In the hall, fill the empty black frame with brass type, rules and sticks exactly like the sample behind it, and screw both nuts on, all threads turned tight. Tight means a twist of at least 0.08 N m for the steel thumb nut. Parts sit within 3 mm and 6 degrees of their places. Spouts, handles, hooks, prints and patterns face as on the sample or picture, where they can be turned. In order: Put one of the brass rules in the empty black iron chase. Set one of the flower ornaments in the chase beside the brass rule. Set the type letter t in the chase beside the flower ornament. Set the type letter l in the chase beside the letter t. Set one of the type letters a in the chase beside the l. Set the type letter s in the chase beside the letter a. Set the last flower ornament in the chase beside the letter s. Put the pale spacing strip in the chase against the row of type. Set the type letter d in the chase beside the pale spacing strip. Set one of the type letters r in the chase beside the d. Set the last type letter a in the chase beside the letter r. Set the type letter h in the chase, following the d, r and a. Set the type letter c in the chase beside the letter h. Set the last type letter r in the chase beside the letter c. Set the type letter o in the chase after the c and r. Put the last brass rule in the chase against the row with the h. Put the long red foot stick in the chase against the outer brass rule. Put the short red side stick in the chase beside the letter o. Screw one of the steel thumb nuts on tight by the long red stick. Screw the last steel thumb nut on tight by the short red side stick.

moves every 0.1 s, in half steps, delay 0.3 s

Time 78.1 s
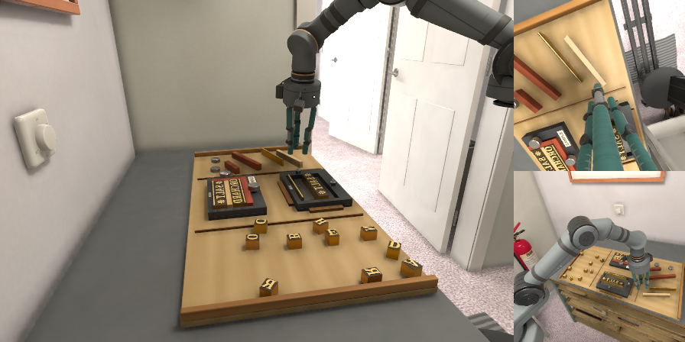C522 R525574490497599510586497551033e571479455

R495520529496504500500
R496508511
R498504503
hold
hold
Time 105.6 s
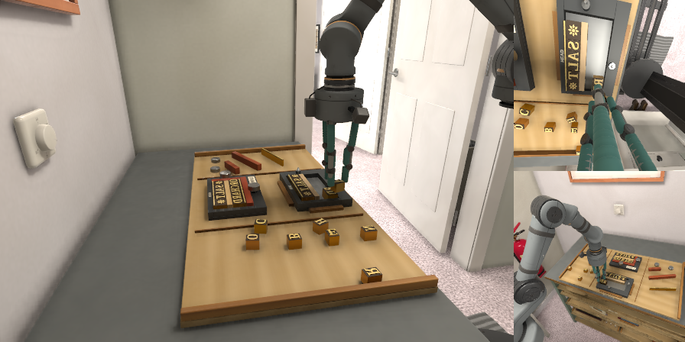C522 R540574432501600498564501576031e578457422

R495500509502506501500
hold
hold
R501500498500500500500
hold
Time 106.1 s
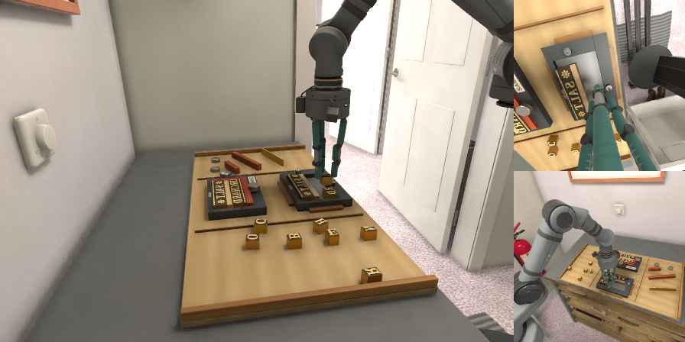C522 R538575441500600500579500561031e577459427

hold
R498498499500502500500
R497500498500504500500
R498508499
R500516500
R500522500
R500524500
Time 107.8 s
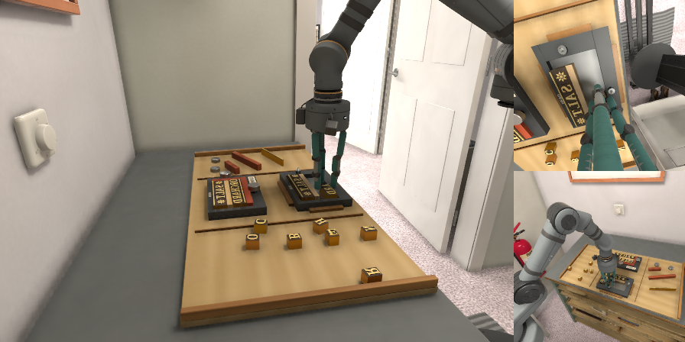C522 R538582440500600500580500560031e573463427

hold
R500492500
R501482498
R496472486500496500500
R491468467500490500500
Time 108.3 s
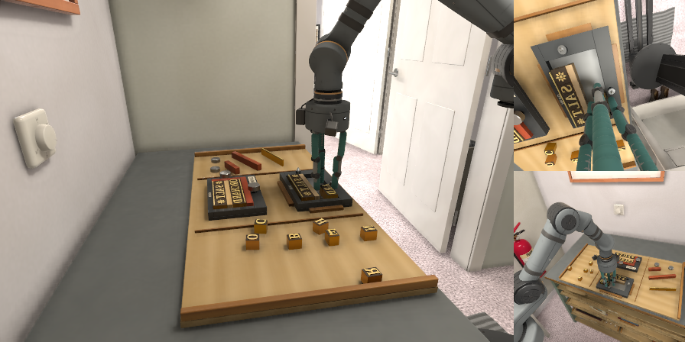C522 R538581440500600500580500560036e573462427

R481474441500480500504
R473488415500472500500
R468500396500468500500
R464508387500464500500
R467514393500466500500
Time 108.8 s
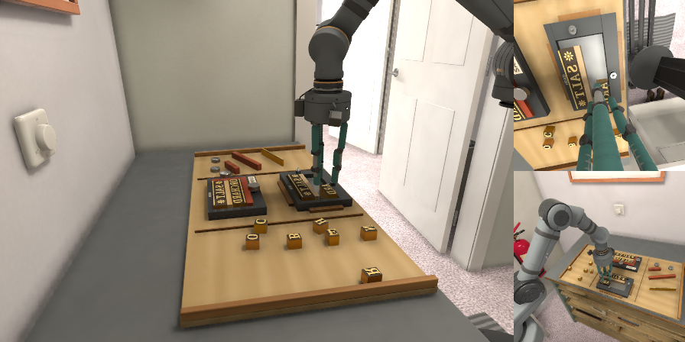C522 R535575428500600500571500570040e575459419

R472520409499470502500
R480522435499478502500
R489516463499488502500
R495508485
R498502496497498501500
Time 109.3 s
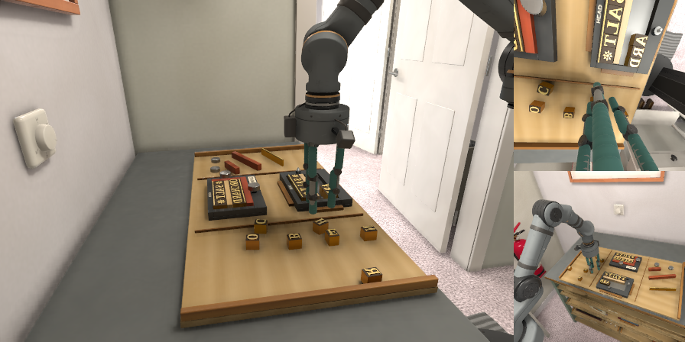C522 R527579402500600500548500588040e569464402

hold
hold
hold
R502504501
R502510501
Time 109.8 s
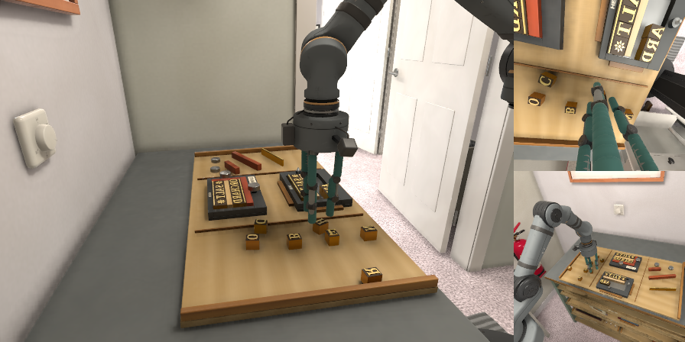C522 R526580400500600499546501589040e569465401

R502516501
R501516498
R501510498
R500506500
hold
hold
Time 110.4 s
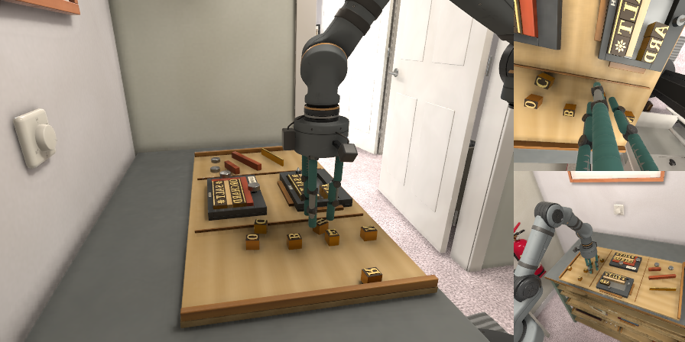C522 R527583400500600499546501589040e567466401

R500498500500500500487
hold
R500500500
hold
hold
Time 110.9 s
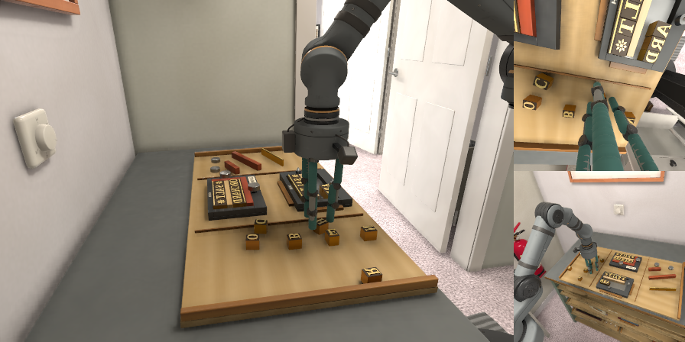C522 R527583400500600499546501589035e567467401

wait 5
R499502502
hold
hold
R500490507500502500500
R504476521500506500500
R511456548500512500500
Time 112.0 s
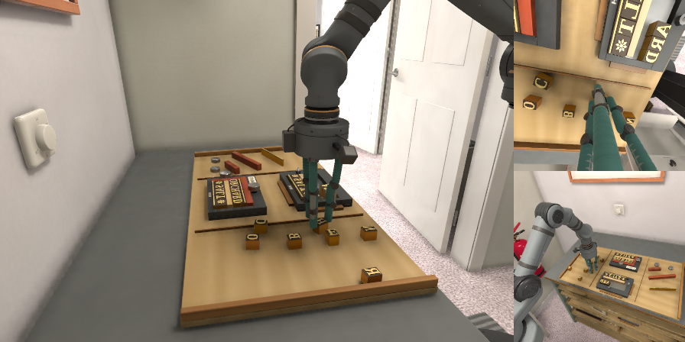C522 R527583400500600499546501589031e567467402

R518446577500518500500
R521460603498524499500
R526484619499528497500
R527498624501530498500
R526502622501530498500
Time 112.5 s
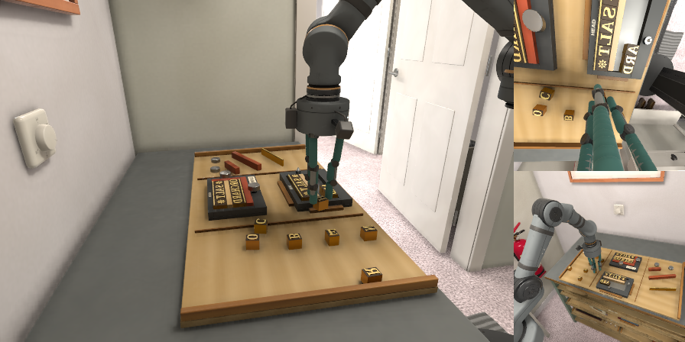C522 R530573416499600499558501582031e573460412

R524506606500528500500
R519508590500522500500
R512506558502514501500
R506502529503506499500
hold
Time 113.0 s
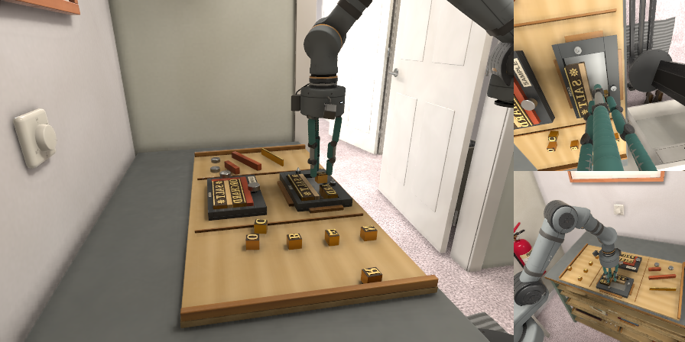C522 R536574446500600498577501564031e576460431

hold
R500500500500500500500
R500500500
hold
R498508499500502500500
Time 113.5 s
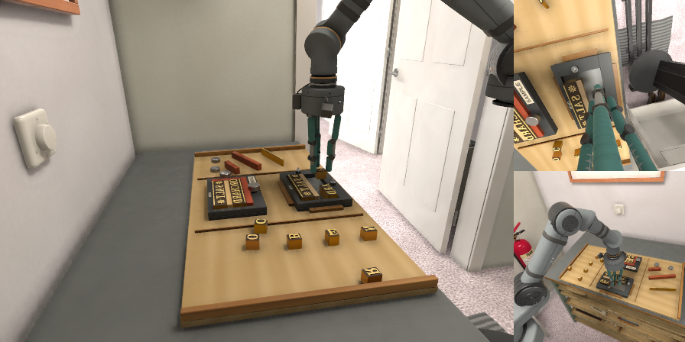C522 R537575450500600499578500562031e576461433

R498516499
R500522500
R500524500
R501522498
R499514497
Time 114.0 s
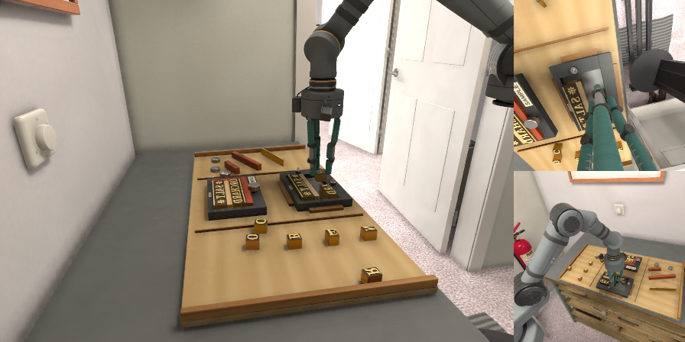C522 R537578450500600499579500561031e575462434

R499508497
R500504496
hold
hold
hold
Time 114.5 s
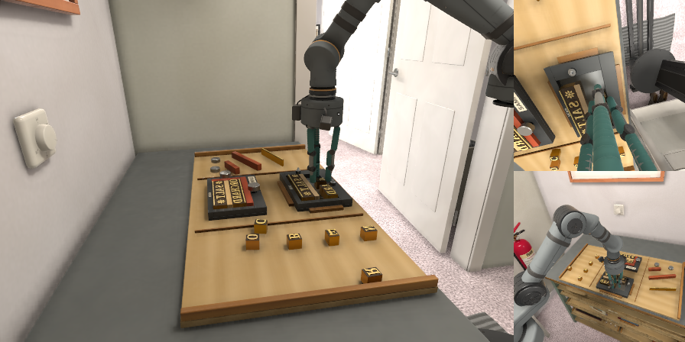C522 R537581450500600499579501561031e573464434

R500502500500500500510
R500502500500500500505
hold
hold
R500492500
R498478499
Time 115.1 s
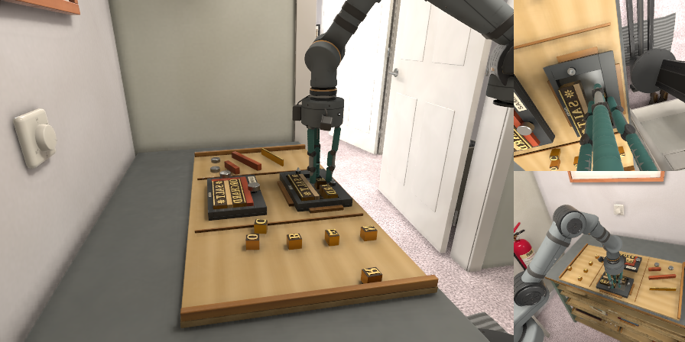C522 R537582449500600499579501561036e573464434

R495470493500488500500
R485472482500470500500
R474480469500450500504
R464492454500430500500
R459498446500418500500
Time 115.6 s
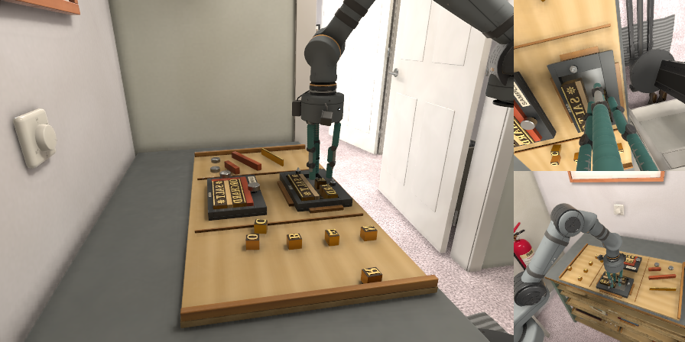C522 R536577448500600499575501566036e575462432

R456500444500412500500
R456500444500412500500
R456502444500412500500
R456502444500410500500
R454500443499410502500
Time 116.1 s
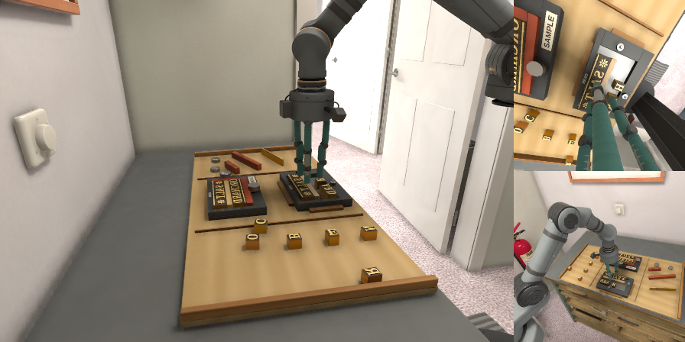C522 R526575435500600500514500599040e570464425

R454500443499410502500
R456504444500410500500
R456508444500412500500
R455512442499412502500
R454514443499410502500
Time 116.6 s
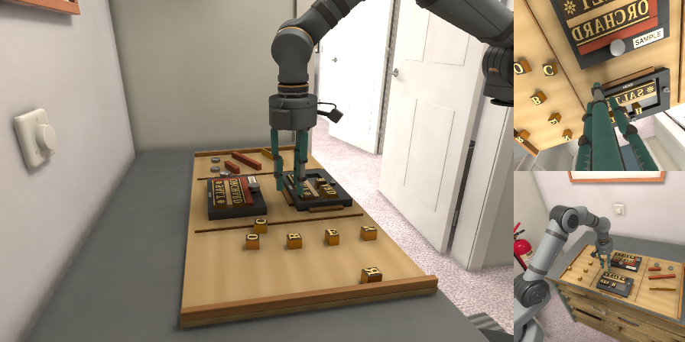C522 R514575419500600500435500576040e563471416

R454514443500410500500
R457514447500416500500
R463512453499426502500
R471508467499444502500
R483504481499468502500
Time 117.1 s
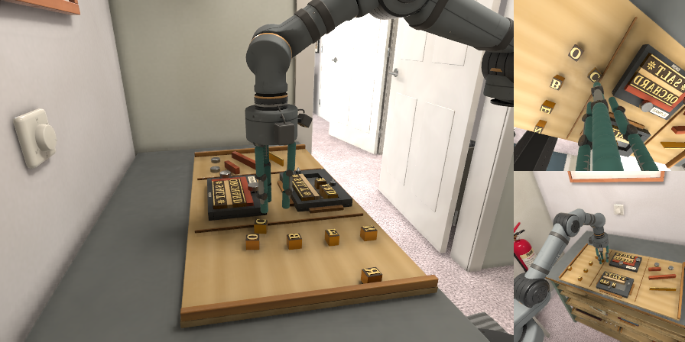C522 R502578404501600500400501502040e556485408

R491502492501486503500
R497500498
R500500500500500500500
hold
hold
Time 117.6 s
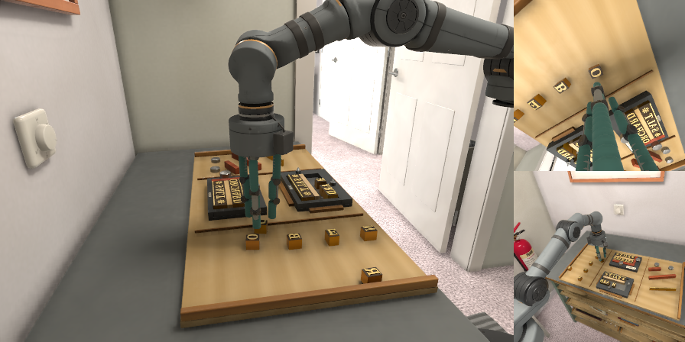C522 R497580397499600500406500467040e554491404

hold
R501504498
R502510497498498499500
R502514497
R501514498
